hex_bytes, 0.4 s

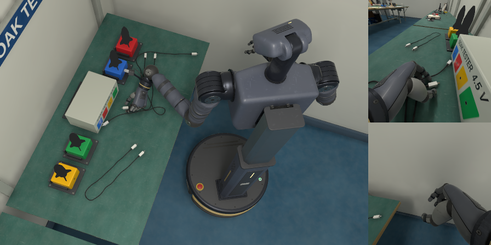R 411 1492 1082, -60 76 24, 37 1 93, 23, tips 15 21 125, 15 73 125, 6 44 74, -10 40 66, -21 40 59. L -203 1620 790, -64 76 -8, -14 -1 99, 15, tips 15 -26 124, 15 -68 125, 6 -44 74, -10 -40 66, -21 -39 59. Base. Camera 1635, 5 91 40, 100 -5 0

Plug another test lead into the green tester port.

800800800800800800C2C8008008008008008008008008008008008008008008007DD80182B800800800FFF81A7147BC8228DF7BA8008017D88017F57D67FC7FD7E2800800800
